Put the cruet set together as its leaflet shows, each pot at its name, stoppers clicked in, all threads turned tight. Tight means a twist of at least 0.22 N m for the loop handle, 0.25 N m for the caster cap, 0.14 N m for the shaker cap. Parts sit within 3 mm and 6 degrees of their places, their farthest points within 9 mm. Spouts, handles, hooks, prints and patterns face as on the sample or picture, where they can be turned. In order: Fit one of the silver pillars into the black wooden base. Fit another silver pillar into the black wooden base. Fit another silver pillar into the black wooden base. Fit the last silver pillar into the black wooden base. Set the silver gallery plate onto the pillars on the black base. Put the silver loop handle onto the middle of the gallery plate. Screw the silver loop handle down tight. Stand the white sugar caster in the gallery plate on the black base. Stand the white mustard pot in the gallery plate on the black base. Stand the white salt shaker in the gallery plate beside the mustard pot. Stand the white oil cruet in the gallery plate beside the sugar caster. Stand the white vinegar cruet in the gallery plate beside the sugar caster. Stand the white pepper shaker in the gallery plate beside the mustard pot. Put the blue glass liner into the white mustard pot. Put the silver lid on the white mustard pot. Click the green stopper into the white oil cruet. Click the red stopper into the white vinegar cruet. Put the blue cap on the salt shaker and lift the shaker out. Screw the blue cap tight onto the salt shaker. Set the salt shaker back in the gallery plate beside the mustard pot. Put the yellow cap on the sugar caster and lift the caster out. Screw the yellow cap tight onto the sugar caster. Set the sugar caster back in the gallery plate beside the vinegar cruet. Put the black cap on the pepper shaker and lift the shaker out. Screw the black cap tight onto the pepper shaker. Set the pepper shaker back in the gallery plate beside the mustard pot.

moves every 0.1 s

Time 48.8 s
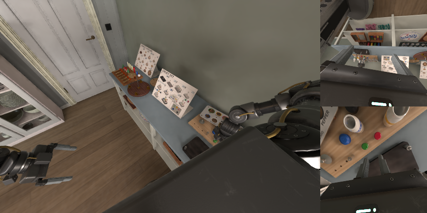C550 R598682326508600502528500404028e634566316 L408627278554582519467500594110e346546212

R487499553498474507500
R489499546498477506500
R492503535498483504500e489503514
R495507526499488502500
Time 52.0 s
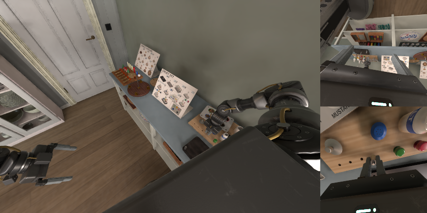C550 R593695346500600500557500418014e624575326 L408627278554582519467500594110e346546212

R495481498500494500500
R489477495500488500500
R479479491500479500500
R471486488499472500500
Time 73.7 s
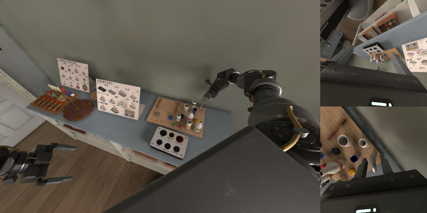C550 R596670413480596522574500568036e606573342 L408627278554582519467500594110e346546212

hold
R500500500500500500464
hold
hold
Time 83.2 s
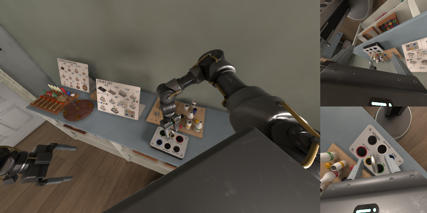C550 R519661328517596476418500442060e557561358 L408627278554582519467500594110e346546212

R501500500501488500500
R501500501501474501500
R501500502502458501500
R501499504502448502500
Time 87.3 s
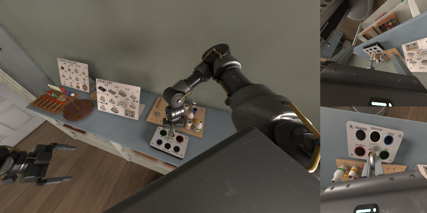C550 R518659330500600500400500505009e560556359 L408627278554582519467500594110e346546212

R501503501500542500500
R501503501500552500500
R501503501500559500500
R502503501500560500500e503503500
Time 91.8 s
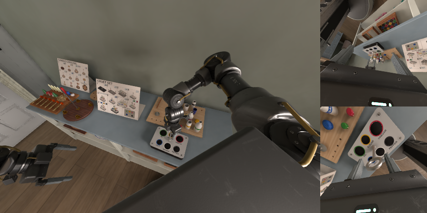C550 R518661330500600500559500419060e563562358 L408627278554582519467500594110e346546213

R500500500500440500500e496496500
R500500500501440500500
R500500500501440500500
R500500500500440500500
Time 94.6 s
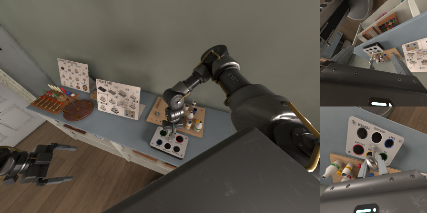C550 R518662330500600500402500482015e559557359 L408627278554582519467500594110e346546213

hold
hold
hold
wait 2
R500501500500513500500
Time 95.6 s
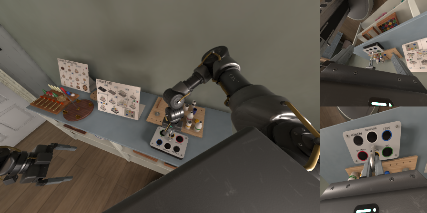C550 R518661330500600500409500542009e560558359 L408627278554582519467500594110e346546213

R501502501500561500500
R501502501500562500500
R502502501500562500500e503503500
R502502501500562500500
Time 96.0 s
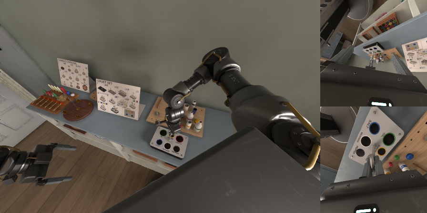C550 R518661330500600500468500595009e561559359 L408627278554582519467500594110e346546213

R502502501500562500500
R502502501500562500500
R502502501500561500500e502504499
R502502501500561500500
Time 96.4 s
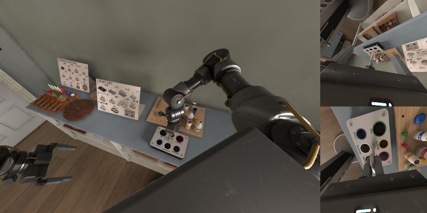C550 R518661330500600500548500588009e562560358 L408627278554582519467500594110e346546213

R502502501500562500500
R502502501500562500500e503505499
R502502501500562500500
R502502501500561500500
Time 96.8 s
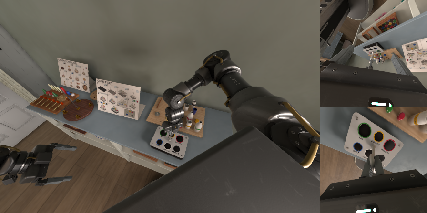C550 R518661330500600500597500524009e563561358 L408627278554582519467500594110e346546213

R502502501500561500500e502503499
R502502501500561500500
R502502501500562500500
R502502501500562500500
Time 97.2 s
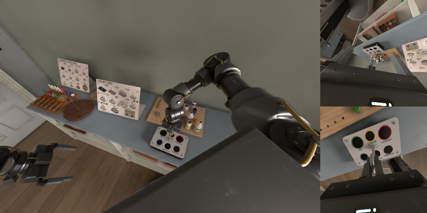C550 R518662330500600500588500453009e564563358 L408627278554582519467500594110e346546213

R502502500500561500500e501502500
R502502500500561500500
R502502500500561500500
R501502500500561500500
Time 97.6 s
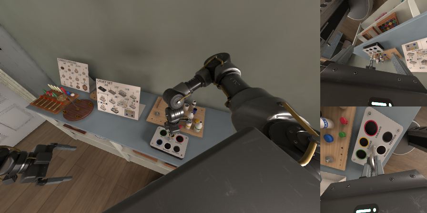C550 R518661330500600500517500401009e564564358 L408627278554582519467500594110e346546212

R501502500500562500500
R501502501500562500500e500503499
R501502501500560500500
R501502500500551500500
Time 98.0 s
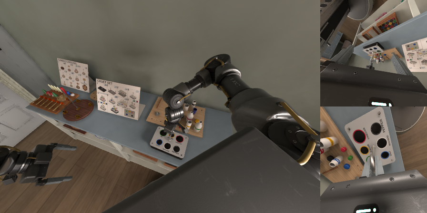C550 R518661330500600500440500420009e564565358 L408627278554582519467500594110e346546213

R501502500500539500540
R501502500500523500540
R501502500500510500540
R501502500500502500540
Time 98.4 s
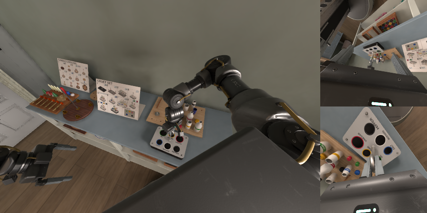C550 R518661330500600500420500439013e565566357 L408627278554582519467500594110e346546213

R501502500500501500540
R500501501500500500540
hold
hold
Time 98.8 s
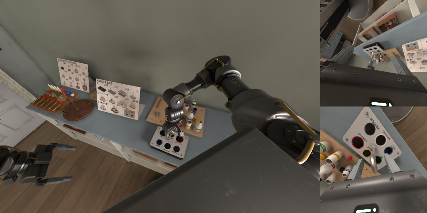C550 R518662330500600500420500439060e565566357 L408627278554582519467500594110e346546212

hold
hold
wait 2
R500500500500488500500
R500500499500474500500
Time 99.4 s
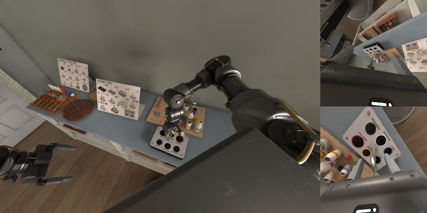C550 R518662330500600500427500432060e565566357 L408627278554582519467500594110e346546212

R500499499500458500500e496494501
R500499500500447500500
R500499500500441500500
R501500500500439500500
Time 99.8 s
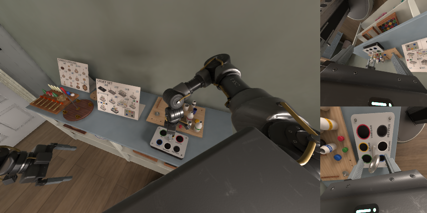C550 R518662330500600500489500401060e564565358 L408627278554582519467500594110e346546212

R501500500500440500500e498495501
R500500500500440500500
R500499500500440500500
R500499500500440500500
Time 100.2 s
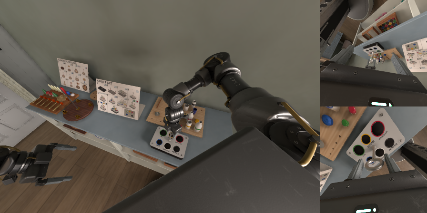C550 R518661330500600500565500424060e563563358 L408627278554582519467500594110e346546212

R500500500500440500500e497497500
R500500500500439500500
R500500500500439500500
R500499500500439500500e499496501
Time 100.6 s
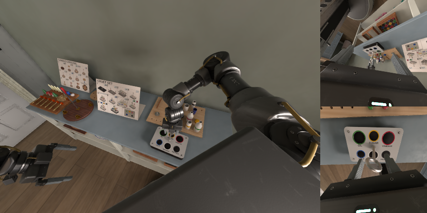C550 R518662330500600500600500496060e563562358 L408627278554582519467500594110e346546213

R500499500500439500500
R500499500500440500500
R501500499500440500500e497497500
R501500500500440500500
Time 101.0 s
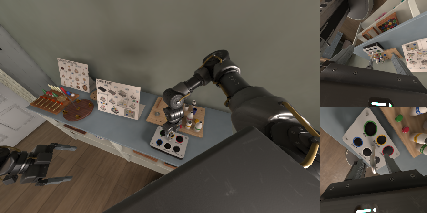C550 R518662330500600500577500563060e562561358 L408627278554582519467500594110e346546213

R500500500500440500500e497495501
R500499500500440500500
R500499500500439500500
R500499500500440500500e498494501
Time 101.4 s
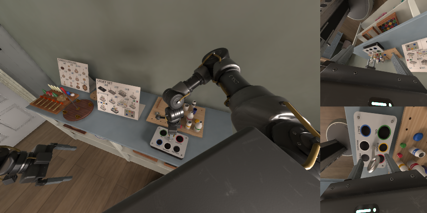C550 R518661330500600500507500600060e561559358 L408627278554582519467500594110e346546212

R500500500500439500500
R500500500500439500500
R501500500500439500500
R500499500500440500500e498496500
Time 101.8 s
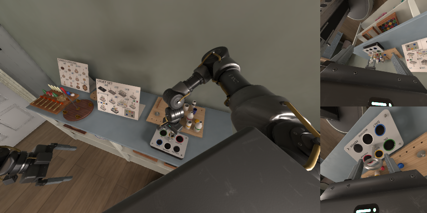C550 R518661330500600500424500565060e560558358 L408627278554582519467500594110e346546213

R500499500500440500500
R500499500500442499500
R500500500500450499500
R500500500500462500500e498497500
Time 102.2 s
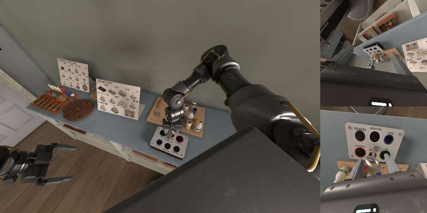C550 R518661330500600501400500498060e559557359 L408627278554582519467500594110e346546213

R500500500499477500500
hold
hold
R500500500500500500460
R500500500501500500460
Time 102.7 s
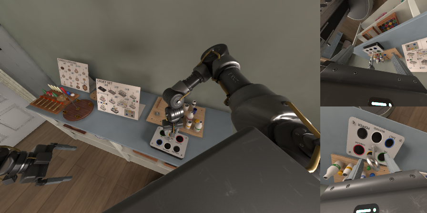C550 R518661330500600500401500484060e559556359 L408627278554582519467500594110e346546212

R500500499500500500460
hold
R500500500500501500500
hold
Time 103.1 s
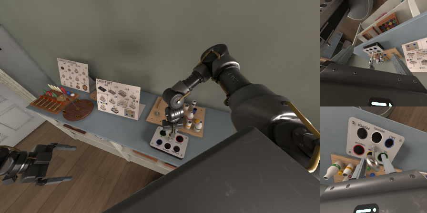C550 R518661330500600500401500485038e559556359 L408627278554582519467500594110e346546212

R501500500500500500460
R501500500500500500469
R501500500
hold
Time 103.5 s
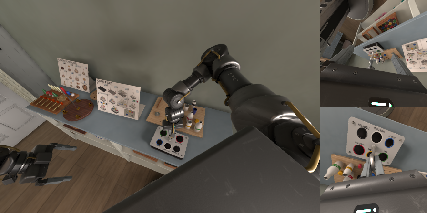C550 R518661330500600500401500485010e559556359 L408627278554582519467500594110e346546213

hold
hold
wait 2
R500501500500511500506
R501502501500523500500
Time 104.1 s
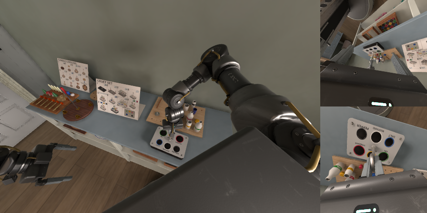C550 R518661330500600500400500493009e559556359 L408627278554582519467500594110e346546213

R501502501500537500500
R501502501500546500500e502502500
R501502501500552500500
R501502501500553500500
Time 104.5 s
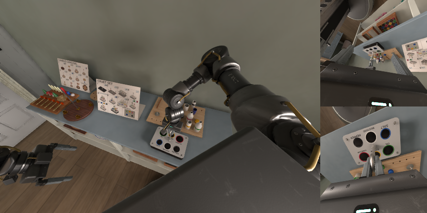C550 R518661330500600500415500552010e560557359 L408627278554582519467500594110e346546213

R501502502500554500500
R501502502500551500500
R501502502501544500500e501503500
R501502502501535500500
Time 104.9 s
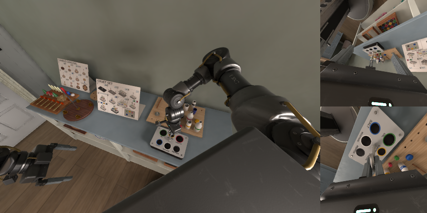C550 R518661330500600500462500593010e561559359 L408627278554582519467500594110e346546213

R501502502501521500500
hold
hold
hold
